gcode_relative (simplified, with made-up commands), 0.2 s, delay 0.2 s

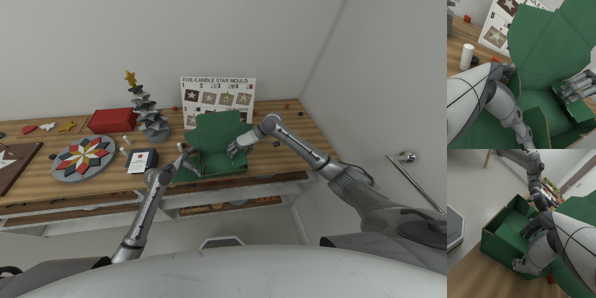R 546 -126 64, 1 9 -100, -13 99 8, 58, tips 14 25 133, 25 99 135, 7 99 134, -11 92 131. L 532 70 44, 0 -91 -42, -100 -3 6, 104, tips 7 30 122, 25 -134 120, 6 -134 120, -11 -135 116. Base. Head -4 53. Camera 128 -6 692, 59 -4 -80, -8 -100 0

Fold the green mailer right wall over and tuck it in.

T1 G91 G1 X0.0 Y0.0 Z0.0 A0.0 B0.0 C0.0 S43.3
T1 M100 (thumb) 0.1 1.4 0.0
T1 M100 (middle) -0.6 -1.2 -0.5
T2 G91 G1 X-1.1 Y-2.6 Z-4.5 A-0.2 B-2.9 C0.2 S103.7
T2 M100 (thumb) 0.3 -1.5 2.5
T2 M100 (index) 0.1 -1.7 -2.0
T2 M100 (middle) 0.0 -1.1 -1.7
T2 M100 (ring) 0.0 -1.1 -1.2
